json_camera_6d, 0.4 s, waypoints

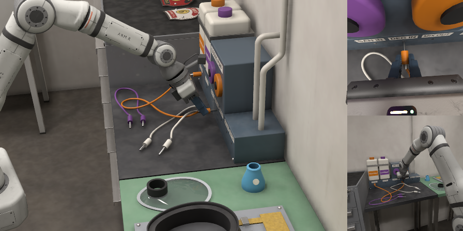R 89 -19 1729, 55 70 46, 14 46 -88, 14. Base. Camera 1677, -4 -88 -48
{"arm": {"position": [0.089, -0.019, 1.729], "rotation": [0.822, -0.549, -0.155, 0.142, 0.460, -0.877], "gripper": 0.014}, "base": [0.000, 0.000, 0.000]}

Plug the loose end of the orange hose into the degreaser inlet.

{"arm": {"position": [0.110, -0.021, 1.731], "rotation": [0.816, -0.555, -0.162, 0.142, 0.463, -0.875], "gripper": 0.000}, "base": [0.000, 0.000, 0.000]}
